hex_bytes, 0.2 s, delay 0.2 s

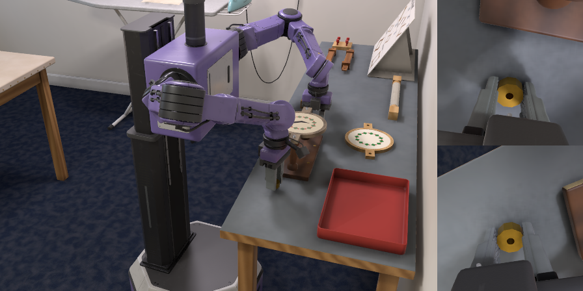R 140 787 1151, 0 100 0, 53 0 85, 30. L 320 803 1527, 0 100 0, -94 0 33, 30. Base. Camera 1598, -1 50 87, 100 2 0

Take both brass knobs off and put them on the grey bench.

808803816800800800FFF800800800800800800FFF800800800
